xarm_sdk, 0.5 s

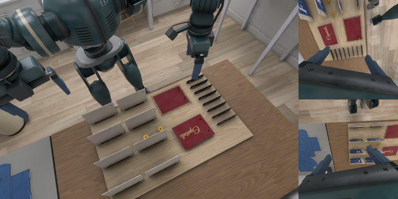R 400 -272 347, 0 0 -100, 0 100 0, 110. L 500 181 265, 6 -6 -100, -82 57 -8, 110. Base. Camera 750 -141 700, -45 23 -86, 58 81 -8
right.set_servo_cartesian([400.0, -271.7, 347.0, 180.0, 0.0, 180.0])
right.set_gripper_position(850)
left.set_servo_cartesian([500.0, 180.9, 265.2, -175.5, -0.9, -124.7])
left.set_gripper_position(850)
base.move(0.0, 0.0, 0.0)

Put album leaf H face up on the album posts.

right.set_servo_cartesian([400.2, -271.7, 347.2, 180.0, 0.0, 180.0])
left.set_servo_cartesian([501.1, 189.8, 248.1, -179.6, -0.1, -118.1])
base.move(-0.1, 0.1, 0.0)
